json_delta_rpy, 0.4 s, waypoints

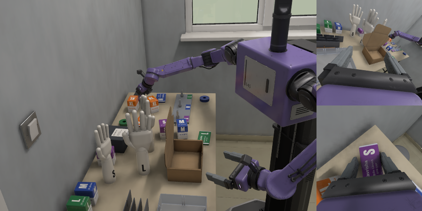R 433 -739 18, 32 -51 -80, -84 -54 0, 67. L 440 252 210, 41 -89 -19, -86 -45 23, 94. Base. Camera 875 992 896, -27 -84 -47, -94 34 -6

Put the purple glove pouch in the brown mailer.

{"right": {"position": {"x": -0.1, "y": -0.2, "z": -0.7}, "rotation": {"roll": 0.0, "pitch": -0.1, "yaw": 0.0}, "grip": 0.62}, "left": {"position": {"x": 0.3, "y": -0.4, "z": 0.1}}, "base": {"forward": -0.2, "left": 0.0, "turn_left": 0.0}}
